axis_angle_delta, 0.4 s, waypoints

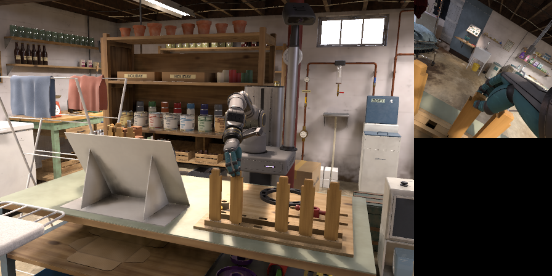R 764 127 185, 28 29 -91, 96 -11 26, 8, tips 13 29 104, 20 50 105, 5 50 105. Base. Camera 1741 411 461, -92 -36 -17, -36 93 1

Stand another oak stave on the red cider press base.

position: -4.7 -3.1 3.5; rotation: 0.06 0.01 -1.00 4.0; gripper: 0.0; thumb: 0.1 1.2 -0.4; index: -0.1 -0.8 -0.3; middle: 0.0 -0.5 -0.2
base: 0.0 0.0 0.0
